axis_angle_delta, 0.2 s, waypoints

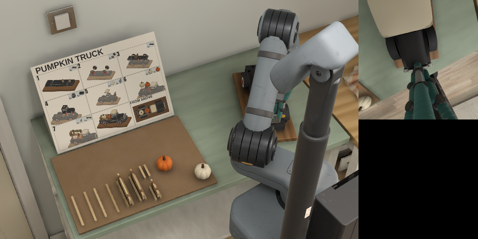R 432 -228 120, 0 -1 -100, 4 -100 1, 14. Base. Camera -516 731 1519, 58 -36 -73, -55 -83 -2

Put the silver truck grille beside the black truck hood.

position: 0.0 0.0 -0.1; rotation: 0.57 0.76 -0.30 0.1; gripper: 0.0
base: 0.0 0.0 0.0
